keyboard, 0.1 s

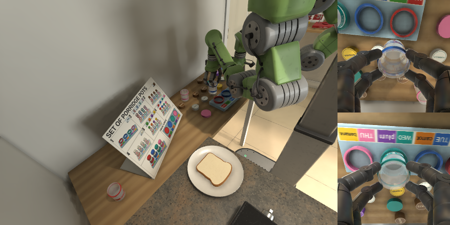R 322 573 862, -5 100 5, -71 0 -70, 37, tips 19 -26 146, 18 27 147, -18 27 147, -18 -27 146. L 176 546 819, 0 100 0, -71 0 -70, 35, tips 19 25 146, 18 -26 146, -18 -26 146, -18 26 146. Base. Camera 673, -12 67 74, 98 17 0

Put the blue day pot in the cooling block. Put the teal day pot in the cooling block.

R> z5 thumb 0 -1 0 middle 0 2 0 ring 0 -1 0 L> x15
